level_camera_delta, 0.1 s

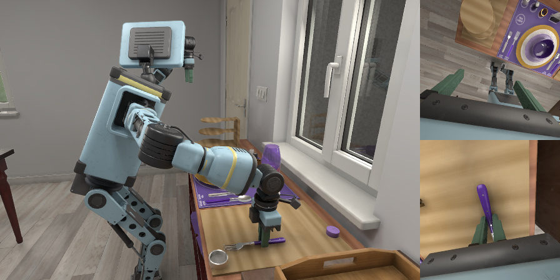R 159 501 592, 0 100 0, 17 0 -98, 13. L -126 54 1418, 0 100 0, 28 0 -96, 110. Base. Camera 524, 0 29 96, 100 1 0

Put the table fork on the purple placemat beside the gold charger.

R498476509500495499488 L500500500
